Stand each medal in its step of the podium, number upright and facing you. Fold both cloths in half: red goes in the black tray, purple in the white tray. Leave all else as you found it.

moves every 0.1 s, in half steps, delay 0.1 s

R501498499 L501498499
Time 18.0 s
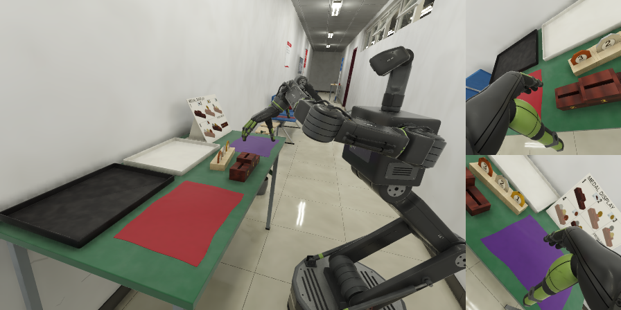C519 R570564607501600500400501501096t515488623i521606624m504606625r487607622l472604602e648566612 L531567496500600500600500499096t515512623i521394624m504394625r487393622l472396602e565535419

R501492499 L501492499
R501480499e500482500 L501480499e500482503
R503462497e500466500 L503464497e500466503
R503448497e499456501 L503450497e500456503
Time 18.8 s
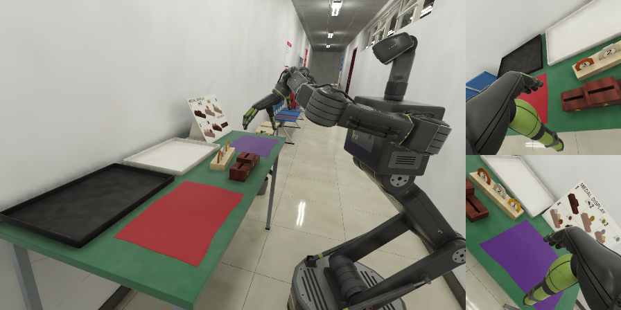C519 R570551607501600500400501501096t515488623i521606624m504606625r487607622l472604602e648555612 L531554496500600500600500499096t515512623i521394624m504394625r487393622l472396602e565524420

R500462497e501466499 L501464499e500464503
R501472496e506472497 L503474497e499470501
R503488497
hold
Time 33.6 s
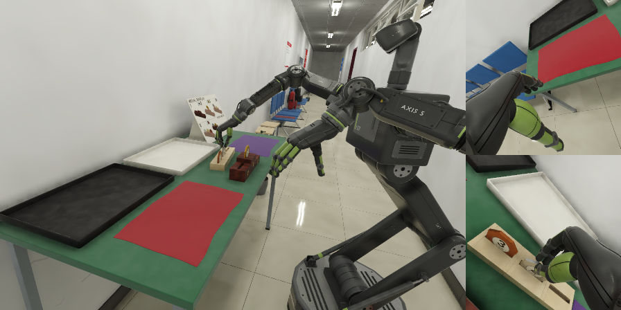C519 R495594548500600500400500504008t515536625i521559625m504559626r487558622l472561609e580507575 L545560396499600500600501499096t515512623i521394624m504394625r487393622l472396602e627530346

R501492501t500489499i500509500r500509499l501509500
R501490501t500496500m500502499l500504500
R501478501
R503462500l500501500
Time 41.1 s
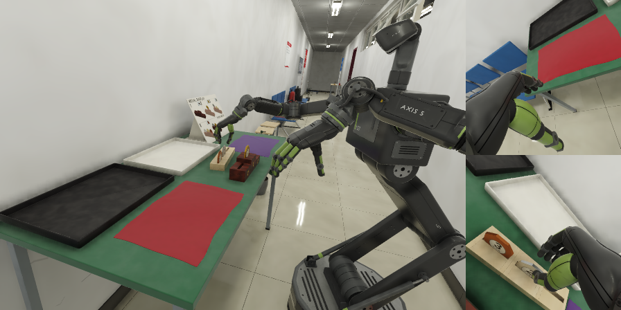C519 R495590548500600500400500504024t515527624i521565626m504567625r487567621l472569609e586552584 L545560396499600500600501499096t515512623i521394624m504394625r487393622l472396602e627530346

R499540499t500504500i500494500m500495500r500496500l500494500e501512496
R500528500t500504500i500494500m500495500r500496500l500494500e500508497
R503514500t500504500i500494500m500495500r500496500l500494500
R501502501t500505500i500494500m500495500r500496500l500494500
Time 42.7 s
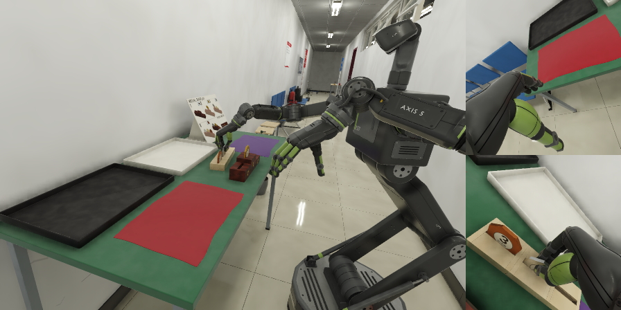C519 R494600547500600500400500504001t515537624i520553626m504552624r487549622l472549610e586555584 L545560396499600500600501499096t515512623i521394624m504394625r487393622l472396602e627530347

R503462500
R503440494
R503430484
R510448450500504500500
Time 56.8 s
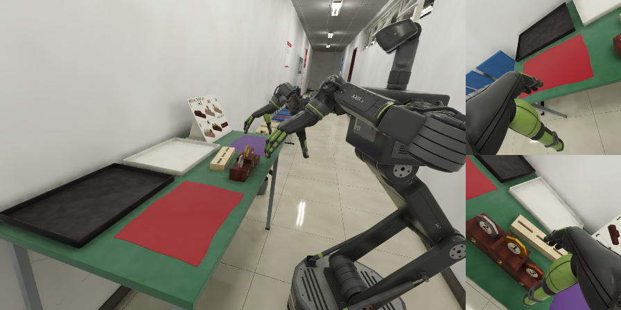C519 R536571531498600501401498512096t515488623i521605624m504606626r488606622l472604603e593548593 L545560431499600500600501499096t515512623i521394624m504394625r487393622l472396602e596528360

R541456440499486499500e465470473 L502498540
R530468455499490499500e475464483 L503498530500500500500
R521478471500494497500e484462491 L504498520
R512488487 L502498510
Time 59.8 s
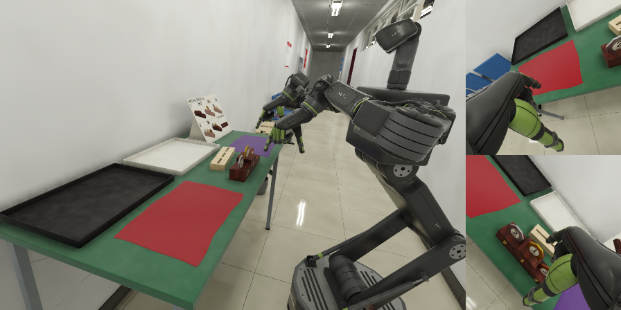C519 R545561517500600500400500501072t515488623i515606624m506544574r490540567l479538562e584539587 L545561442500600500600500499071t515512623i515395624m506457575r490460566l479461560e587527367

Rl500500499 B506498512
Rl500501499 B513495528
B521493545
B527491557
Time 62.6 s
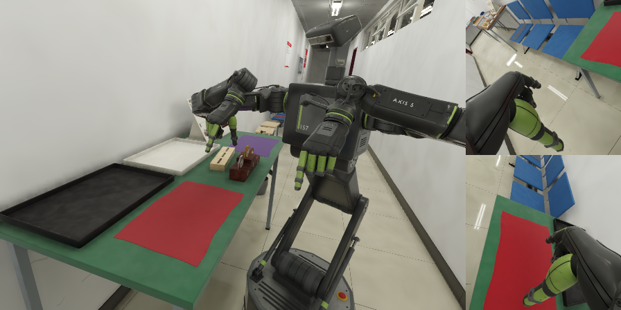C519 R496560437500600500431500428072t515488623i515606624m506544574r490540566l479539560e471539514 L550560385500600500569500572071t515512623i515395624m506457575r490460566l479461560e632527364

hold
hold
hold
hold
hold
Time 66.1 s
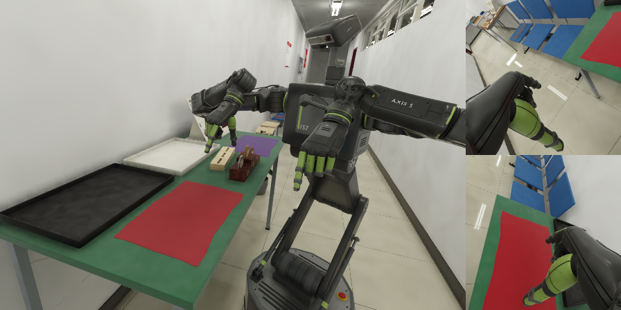C519 R495561436500600500431500428069t515489623i515604624m506544574r490540566l479539560e471540514 L548561385499600500569500572070t515512623i515397624m506457575r490460566l479461560e631527364

R452536502500488503500t500512500i500494500 L441538541505488507500t500488500i500506500
R441546503500486503500t500504500i500496500 L430546547505486510500t500495500i500502500
R435550503500484503500t500503500 L426548552505484510500t500492501i500511500m500500499r500500499l500500499
R432552503500482503500t500508500i500491500m500500498r500501498l500500498 L425550553505482510500t500495500i500503500r500499500l501500500e405530524
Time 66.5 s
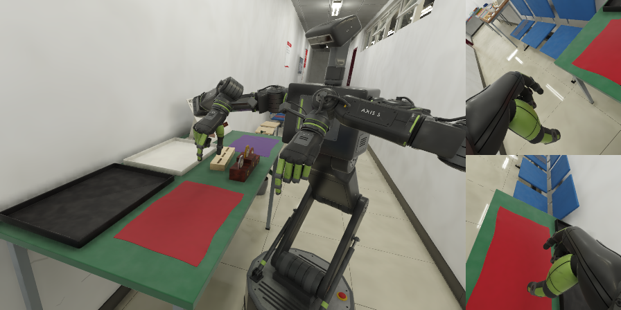C519 R485569437499600501438500422045t515506624i515589625m506544574r490540566l479539560e471543523 L536569393494600503563501578049t515497624i515411625m506457575r490460566l479461560e616532365

R432552503499482501500t500503500i500498500m500499500r500501500l500500499 L426548552506482511500t500490500i500508500m500500499r500500499l500500499e414532530
R435552503499482501500t500499500i500502500m500500501 L427548550506484511500t500499500i500496500m500500501r500500501l500500501e421536534
R434554502500482503500m500500501r500500501l501500501 L426550552506484511500t500502500m500500501e420536541
R434554502502482504500 L427550550506484511500
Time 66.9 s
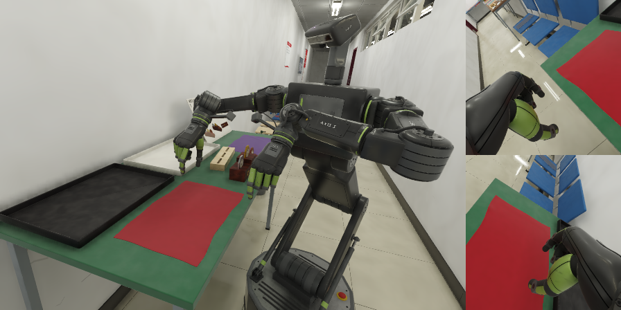C519 R469581437498600501449500414039t515510625i515585626m506543574r490541566l478539559e473546533 L519580404487599507552501585037t515489625i515418625m506457574r490460565l479461559e596539371

R436550502500482503500 L429546549505484513500
R448550501500484503500 L434550548506482511500
R459550501500486503500 L441550544506482511500
R473552500 L455554532503488508500e464532543
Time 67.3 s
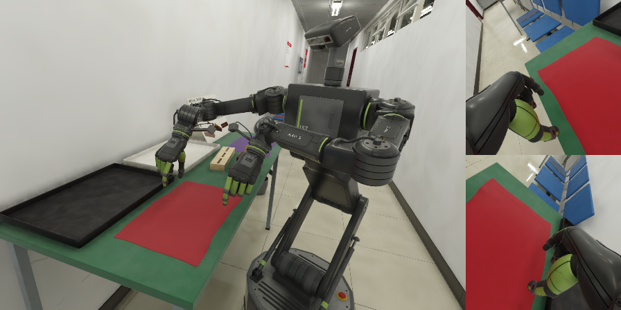C519 R455593437496600502461500408042t515508625i515586626m506544574r490541566l479539560e474550535 L502591415478597509541501591042t515493625i515414625m506457575r490460566l479461560e581548382

R482552499 L470560521e478528534
R493542499 L485552511500500503500e490524520
R500528500 L497540506
R503514500 L501520501
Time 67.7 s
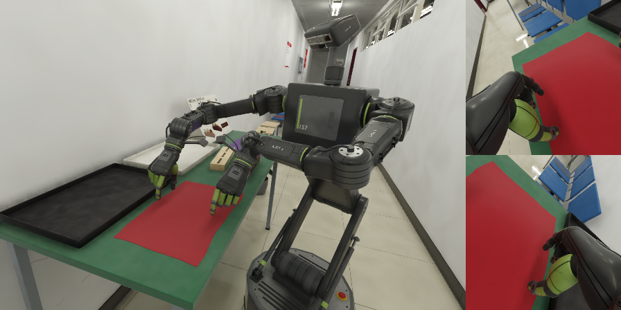C519 R450604437496600502464500407042t515508625i515586626m506544574r490541566l479539560e475553534 L494604421474596509536500593042t515493625i515414625m506457575r490460566l479461560e575555390

hold
hold
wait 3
L504496498
R504496498 L506496497
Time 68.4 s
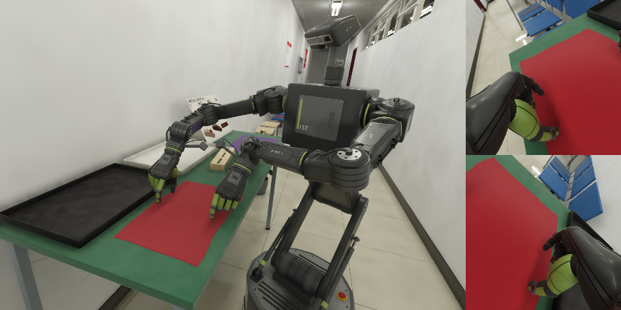C519 R450607437495600501464500407042t515508625i515586626m506544574r490541566l479539560e475554534 L494607421474596510536500593042t515493625i515414625m506457575r490460566l479461560e575556390

hold
hold
hold
R501506501 L501508501
R500520503 L499522501
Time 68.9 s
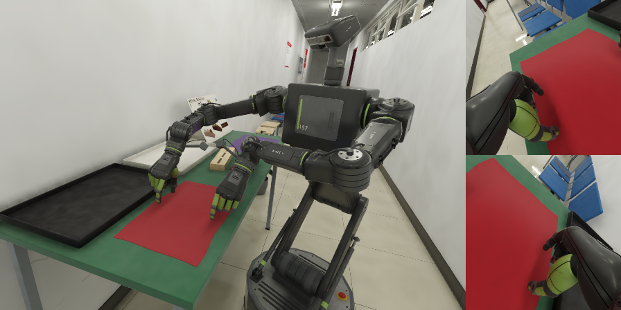C519 R451606437495600501464500407042t515508625i515586626m506544574r490541566l479539560e475554534 L495606420474596510536500593042t515493625i515414625m506457575r490460566l479461560e575556390

R499530501501498501500 L499530501
R499530501 L500530503
R501522501 L501526501
R501516501 L503524503
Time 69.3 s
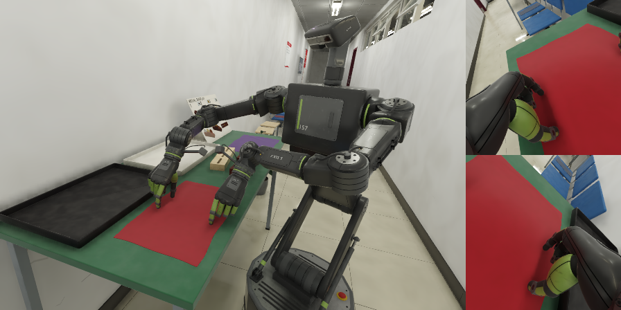C519 R450612438495600502465500406042t515508625i515586626m506544574r490541566l479539560e476556533 L494611421474596510536500593043t514493624i515414625m506457575r490460566l479461560e575559391

R500516500 L501518501
L501516501t500499500
L501514501i499501500
hold
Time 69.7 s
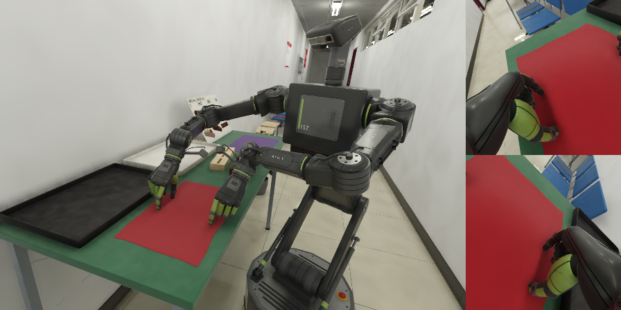C519 R450613437495600502465500406043t514506624i515586626m506544574r490541566l479539560e476557533 L494611421474596510536500593043t515493624i516413625m506457575r490460566l479461560e576559391

L501512501
R502514504
Rt501502500
Li499502500
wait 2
Ri500499500
Rt502502501 L501512501501500499500t501499501
R500512503t502503501
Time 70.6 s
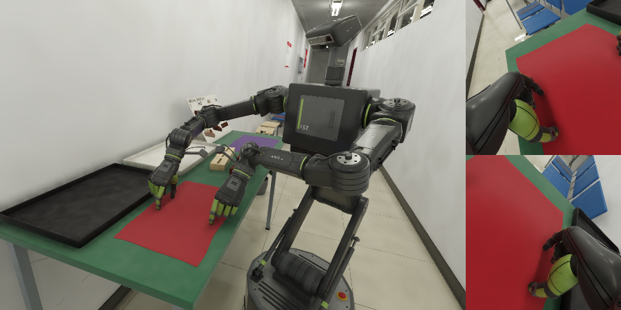C519 R450613437495600502465500406043t515506624i515587625m506544574r490541566l479539560e476557533 L494611421474596510536500593043t515493624i515413625m506457575r490460566l479461560e575559392

hold
Li500502500
R503514503t501502500i500499500
Rt500505500i500494500m500500499r500500499l500500499 Lt501498500i501505500m500500499l500500499
Rt500510500i500490500m500500497r500500497l500500497 Lt501494500i501509500m500500497r500500497l500500497
Rt501509500 Lt501493500i501510500l501500497
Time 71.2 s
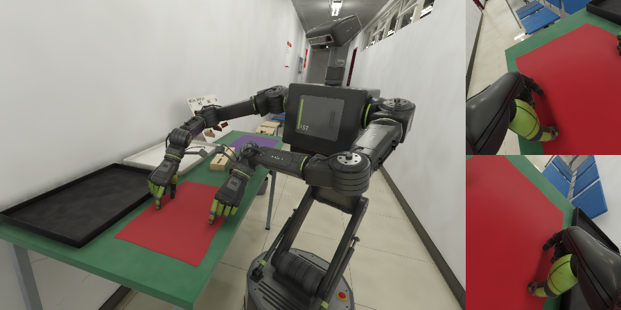C519 R450613437495600502465500406043t515507624i515586625m506544574r490541566l479539559e476557533 L494611421474596511536499593043t515493625i515414625m506457574r490460566l478461560e576559391

Rt501508500i501494500m500500497r500500497l501500497 Li501508500m500500497r500500497
Rt501507500m500500497r500500497 L501512501t500495500i500505500m500500497r500500497l501499498
Rt501506500i501498500m500500497r500500497l500501498 Li500503500m500500497l500500498
Rt500505500i500499500r500501499 Lt501497500i500502500r500499498l500499498
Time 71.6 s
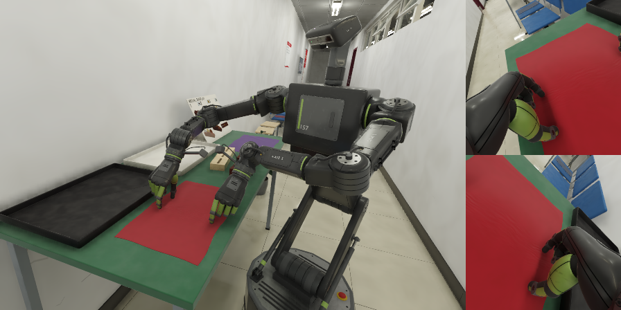C519 R450613438495600502465500407040t515507624i515581626m506544570r490540562l479540556e476557533 L494611421474596511536499593040t515492625i516418625m506456570r490460562l479460557e576559391

Rt500511500i500493500m501500500l500500501 L501512501t501491500i500508500r500499500l500499500
R502514504t501519499i501485498m500500499r500501500l500500501 L503512503t501482499i501516499r499499499l500499500
R502514507t502529496i503476495m500500498r500501498l500500499 L503512506t502473497i502525496m500499498r499499498l500500498
R502514507t502530495i503478495m500500497l500501498 L503512506t502473496i502524495m500500497l500500498
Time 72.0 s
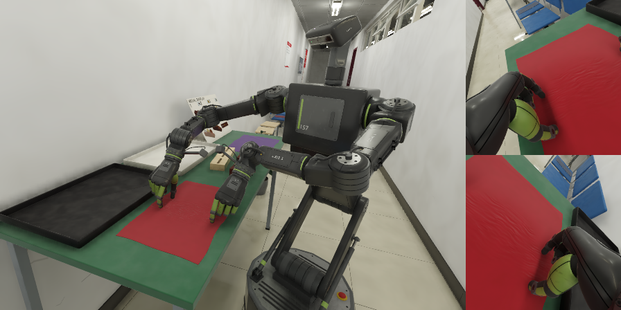C519 R450613438495600502464500407032t515510624i516571625m507544568r490541561l479540555e476557533 L494611421474596511536499593032t515489625i516426625m506456568r490459561l479459555e576559391

R501512501t502530494i502486496m500500497r499500497l500501498 L503512500t502472494i502518495r500499497l500499498
R500512497t502528494i501492498m500500497r499501497l500501498 L501512496t501477494i501511497m500500497l500499498
R500510497t502522495i500493499m500501498l500501498 L501510496t501482495i501509498r500499498
R503508500t501515496i500494499r500501498 L501510499t500488497i500507498m500499498r500499498
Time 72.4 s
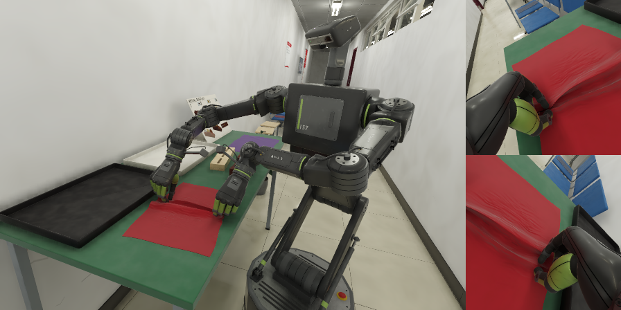C519 R451613440495600503464501407000t516534621i518552620m507544564r490542557l478541552e476556534 L494612423474596511537499593000t517463620i518449620m506456564r490458558l478458552e575560392

R504508501t502514497i501493498m500501499l500500499 L503510500t500488497i501507498l500500499
R504510504t502514496i501491497 L504512501t500487496i501509497
R504512504t502515495i501490496 L504512501t501487496i502511497
R504514504t502516495i501488496 L506514503t501486495i502512495
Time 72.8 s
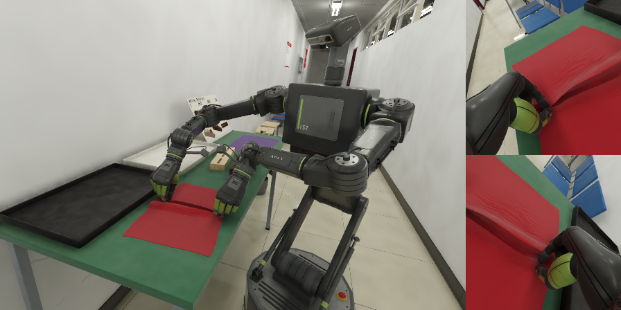C519 R451613440495600501465499406000t515538621i517553621m507545563r490543556l478542551e476556535 L494612424473596511536499593000t517461621i517448621m506455563r490457556l478458551e575560392

R505514507 L507514504t501485495i502513495
Ri503487495 L506514505i502514494
R505516510t503518494i503485494 L507514507t501485494
L509516508t501484494
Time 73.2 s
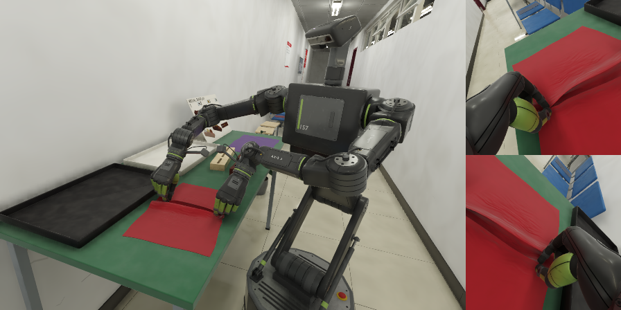C519 R451613440494600501464499407000t516538622i519553622m507545563r490543556l478542551e476556536 L494612424473596510536500593000t516460622i517449622m506455563r490457556l478458551e575560393

R510516509 L509514508i503514494
R510516509t500518493i497484493 L509512511
R509516511 Li503515493
R508516510 Lt501486494i503516492
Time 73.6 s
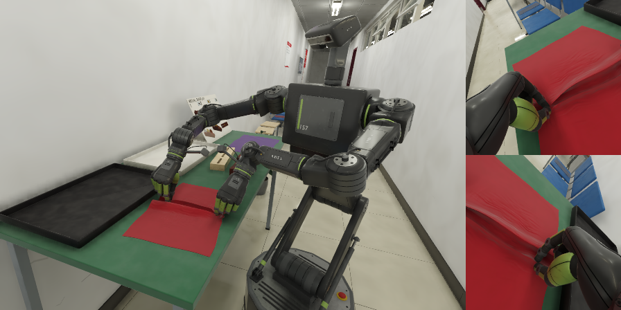C519 R451613441494600500464498407000t518539623i524552623m507545563r490543556l478542551e477556537 L495612425473596510536500593000t516458621i517448623m506455563r490457556l478458551e575561393

Rt499519492 Li503517492
L507514507
hold
Lt501486494
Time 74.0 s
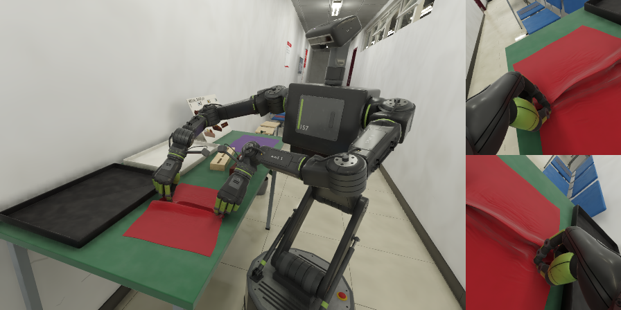C519 R452613441495600501464499407000t514546620i524548622m507545563r490543556l478542551e477556538 L495612424473596510536500593000t517457621i519448623m506455563r490457556l478458551e575561393

Rt504510496
Ri496489495
hold
Ri498488494
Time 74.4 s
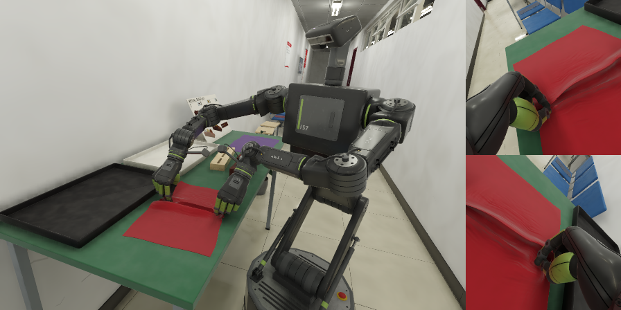C519 R452613441495600501465499406000t511551618i521547622m507545563r490543556l478542551e477556538 L495612424473596510536500593000t517457621i519448623m506455563r490457556l478458551e575561393

Lt501487495i501516493
R499506507t507507498i501491496 L505510507t501488496i501515494
R499502507t508506498i501493497 L505508507t501489496i501514494
R499500507t508506499 L505506507
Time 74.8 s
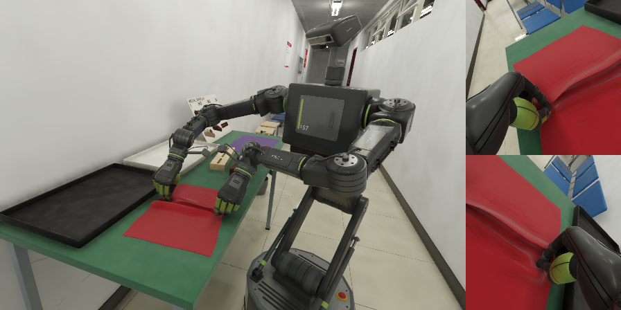C519 R452614441495600501465499406000t508549619i518545621m507545563r490543556l478542551e477556538 L495612425473596510536500593000t517457622i519448624m506455563r490457556l478458551e575561393

R500498506i501493497 L505504507t500489496i500514494
R500496503t508505498i501494497 L502502507t500490496
R501496501t508506498i501493497 L503500506i498513494
R501494501 L504498504i499514494
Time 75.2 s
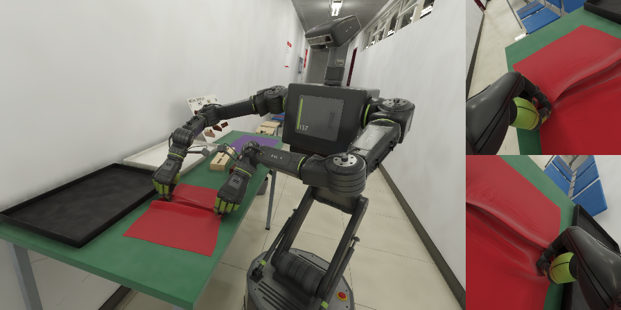C519 R451613442495600502465500406000t508549619i518545622m507545563r490543556l478542551e477556538 L495612425474596510536500593000t516457622i520448624m506455563r490457556l478458551e575561393

R503490500t508505499 L506496503
R503482500 L506488503
R506478500 L504480501t502492498i502511496
R503476500t507494505i499506504m500499512r500497510l501497508 L503476500t502493498i502510496
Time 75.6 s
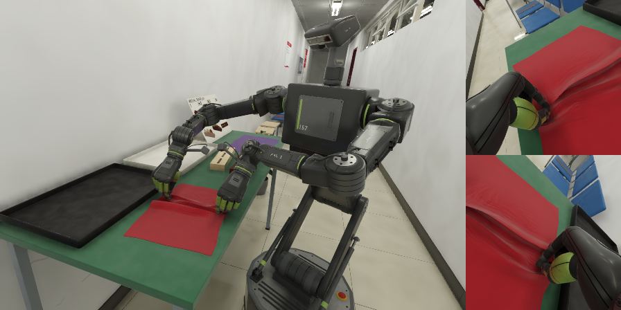C519 R451611442495600502464500407000t508548620i518545622m507545563r490543556l478542551e476555538 L495610426474596511536499593000t514458622i517449624m506455563r490457556l478458551e575560393

R503482500 L501484499t501504502i500497501m500500502r500500502l501501502
Rt507497504i499502502 L501492499t501500502i500501501m500501511r500502510l501503509
Rt507500502i499502501
Rt508497501i500502500 Lt500496501
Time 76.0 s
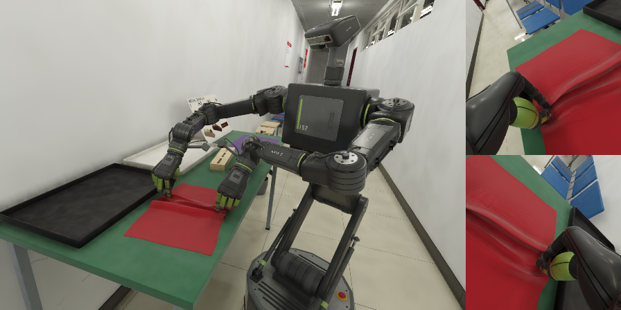C519 R452609442495600502465500406000t507546623i517548624m507544574r490540566l478539559e476554539 L495608425475596511536499593000t515460624i517447626m506457570r490459562l479461557e574559392

Rt507498500i501500500m500500498r500501499l501501499 Lt501492497i501508497m500500501r500500501l500500501
Rt506496501i500503501 Lt501490497i501510497m500500497r500500497l501500497
Ri500505502m500500499l501500500 Lt501495498i501505498
R503496500t506496502m500500501r500500501l500500501 Lt501495498i501506498m500500497r500500497
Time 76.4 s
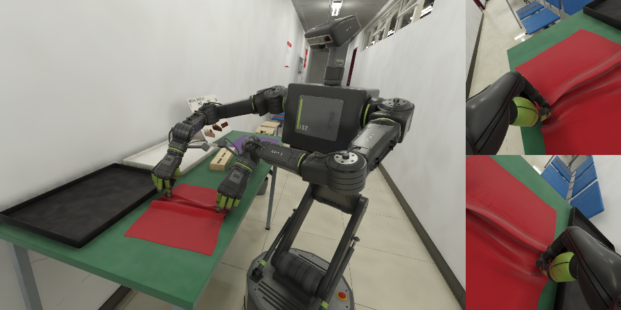C519 R452609442495600502465500406000t508546622i518547625m507544573r490541565l479540558e476554538 L495608425474596511536499593000t514459625i517448626m506457572r490459564l479461558e575559392

R503488497t506498501i501502501 L503486497i501505498m500500497r500499498l500499498
R501478493497500500500t506500500i501499500m500500498r500500499l500500499 L501476493499498501500t501495498
R503480494t505500500m500500497r500500497l500500497 L501480493r500500499
Rt504497501i500502501l500500498 L501490499500500503500r500500499l500499499
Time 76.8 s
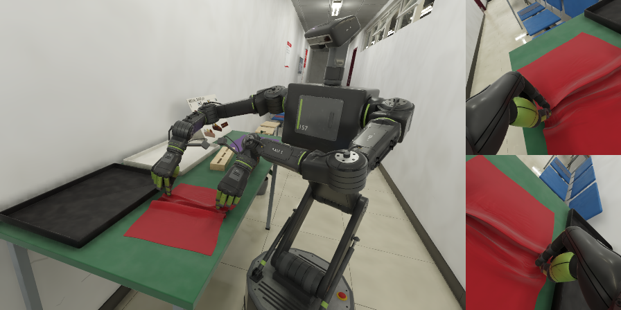C519 R451606441495600501465499406000t509546622i519547625m507544572r490541565l479539558e476554538 L495605424474596510535500594000t514459624i517448625m506456568r490459561l479460556e574558392

Ri500503501r500500499 Lt501496499i501504499
Rt504497501i500503501m500500501r500500501l500500501
hold
R503498500t504499500i501502500 Lt501496498
Rt504500500i501501500m500500499r500500499l501500499 L503500500
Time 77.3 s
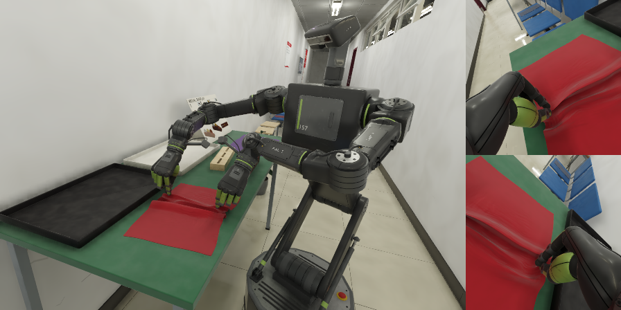C519 R452606441495600501465499406000t509545622i519548625m507544572r490540564l478539558e476553538 L495604424473596510536500593000t515459624i517448626m506457568r490459561l478460555e575558392

Rt503498501i500502501m500500498r500500498
Rt503499500i500503501
Rl500500499
hold
Ri501503501m500500499r500501499l500501499
Rt503498501i501504502 Lt500497499i500502499
R503500500t503491502i500510503m500500501r500500501l500500501 L503500500t500504500i499495501m500500502r500500502l500500502
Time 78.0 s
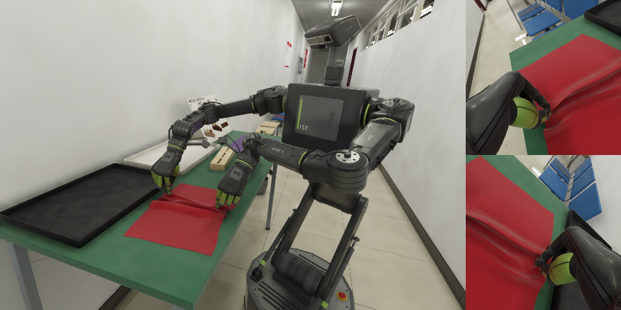C519 R452606441495600501465499406000t509545621i520546624m507544570r490541562l479540556e476553538 L495604424473596510536500593000t515460624i517448626m506457568r490459561l478460555e575558392

Rt502482502i499519503m500500504r500500502 Lt500513500i498486501m500500505r500502503l501501504
R503500500t501481501i498516501m500500505l500500502 L503500500t500515500i498480501m500500506r500502504
Rt501488501i498514500r500500502l500500502 Li499487499m500500502r500501503l500501503
Ri498507499r500500502 Lt500505500i499495499m500500501
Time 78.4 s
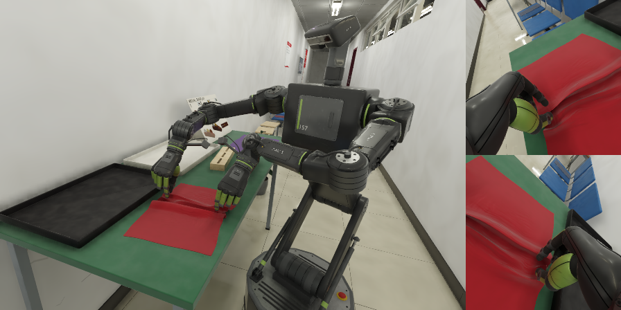C519 R452606441495600501465499406009t511529623i520562627m507544573r490541563l478540557e476554538 L495605424473596510536500593009t515470624i516436627m506457573r490460564l479461558e575558392

R500496494t502499500 L500496497r500499501l500500501
R496496483t501501500i498500499r500499501l501500501 L495496487
R493494466t501501501 L487496475t500499500
R488494451t501501501i499499500l500499501 L480496460
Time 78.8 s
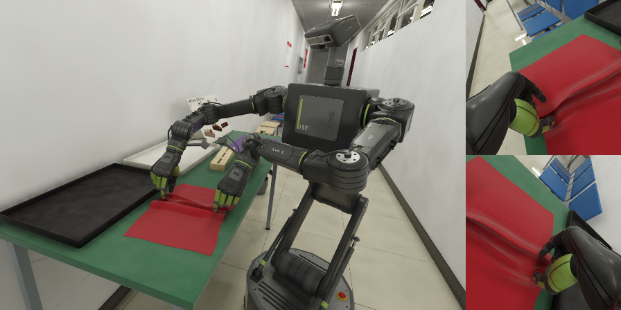C519 R451606440495600501465499407017t513525623i517569626m507544574r490541565l478540559e476554536 L495605423473596510536500593016t515475624i515431626m506457574r490460566l479461560e575558391

R484496440i499499500 L474496452
R483496436 L473498449e500488494
R484498440t501501500i499499499 L477500454e498488496
R488504454 L483506463e499494499
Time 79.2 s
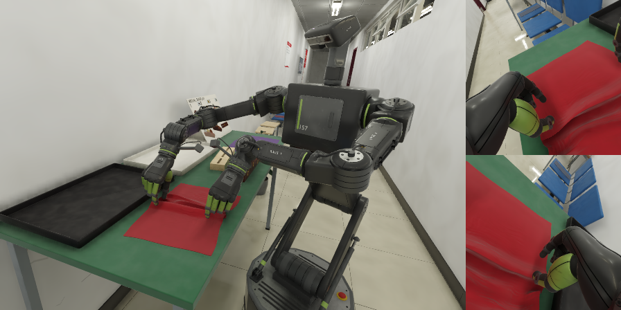C519 R447606427495600501465499406015t514525624i516568626m507544574r490540566l478539560e475556524 L489605414473596510536500593015t515474624i515431626m506457574r490460566l479461560e576556390

R491512468 L489514476
R496520483 L497520489
R501518493 L500518497
R503508500
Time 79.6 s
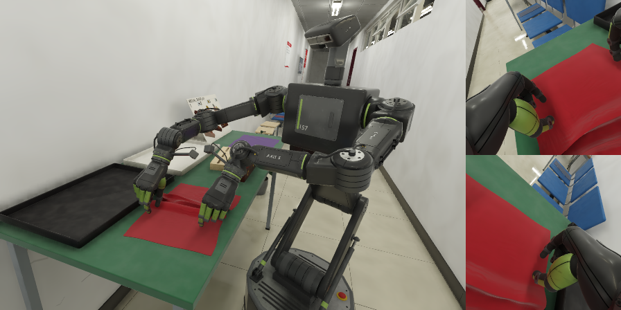C519 R445609420495600501465499406014t515526624i515567625m507544574r490540566l478539560e475558515 L486608408473596511536500593015t515474624i515431626m506457574r490460566l479461560e576556390

R503500500
hold
hold
R503502500 L503504500
R503512500 L503514500
